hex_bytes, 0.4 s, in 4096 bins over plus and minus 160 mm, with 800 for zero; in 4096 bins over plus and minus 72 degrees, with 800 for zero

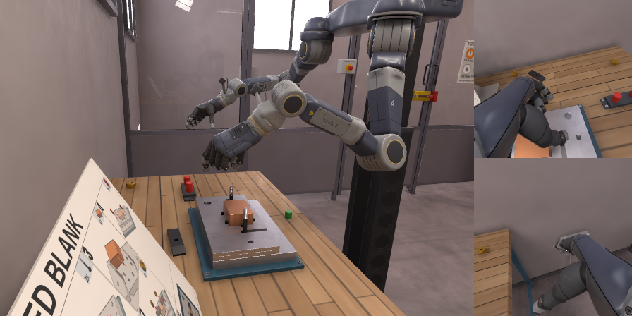R -150 225 1300, -22 79 -58, -93 0 36, 96, tips 15 -12 123, 21 106 124, 4 106 125, -13 107 122, -28 104 102. L -32 233 753, -18 90 40, 92 1 39, 42, tips 15 -8 124, 15 -87 126, 6 -43 75, -10 -40 66, -21 -39 60. Base. Camera 1212, 1 27 96, 100 -3 0

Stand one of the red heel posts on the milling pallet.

7FD803800800800800000800800800800800800800800800800800800800800800B8678DAAF88C8F8710B7A7FF7CD801800862808800800800800800800800800800800800800
